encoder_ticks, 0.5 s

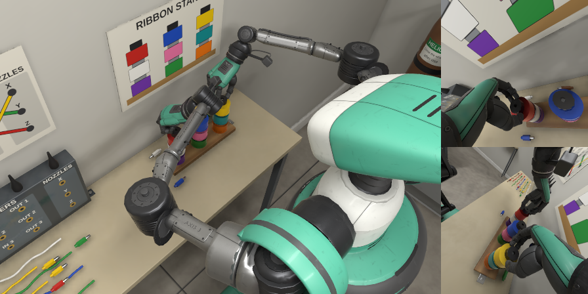R joints 80 44 -83 68 118 -71 -73, 541 -195 164, 0 -1 -100, 2 100 -1, 32, tips 15 23 124, 24 70 125, 6 70 125, -10 40 66, -21 39 60. L joints 76 17 -84 87 38 -91 91, 542 5 163, 0 -1 -100, -92 -38 0, 32, tips 15 -24 124, 24 -71 125, 6 -70 125, -10 -40 66, -22 -39 60. Torso joints 362. Base. Camera -38 485 1081, 39 -46 -80, -71 -70 7
2953,2550,1098,2823,3386,1236,1220,32,15,23,124,24,70,125,6,70,125,-10,40,66,-21,39,60,2914,2240,1093,3038,2485,1011,3087,32,15,-24,124,24,-71,125,6,-70,125,-10,-40,66,-22,-39,60,362,0,0,2048

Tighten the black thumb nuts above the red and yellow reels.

2964,2459,1101,2682,3405,1084,1014,11,16,38,121,23,61,124,6,62,123,-10,40,63,-20,39,57,2908,2159,1107,2944,2479,890,3230,11,16,-39,121,23,-63,123,6,-62,123,-10,-41,63,-21,-39,58,363,0,0,2048
